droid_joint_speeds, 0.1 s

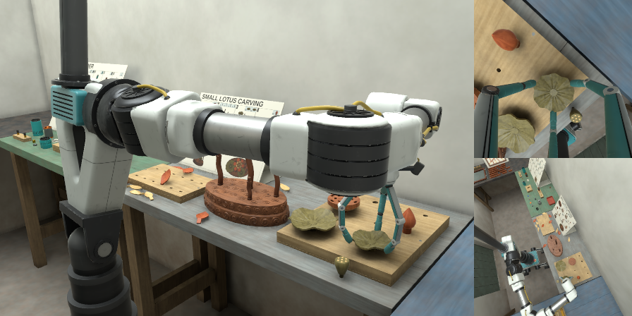R joints 111 85 -108 102 -88 83 2, 464 -439 63, 3 5 -100, -97 -25 -4, 82, tips 0 -48 199, 41 24 199, -41 25 200. Torso joints 248. Base. Camera -327 -885 543, 63 71 -31, 74 -67 -4

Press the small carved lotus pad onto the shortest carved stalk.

[0.04, 0.00, 0.05, 0.01, 0.02, 0.09, 0.01, 0.61, 0.000, 0.000, 0.000, 0.000, 0.000, 0.000, 0.000, 0.000, 0.000, 0.000, 0.000, 0.000, 0.00]
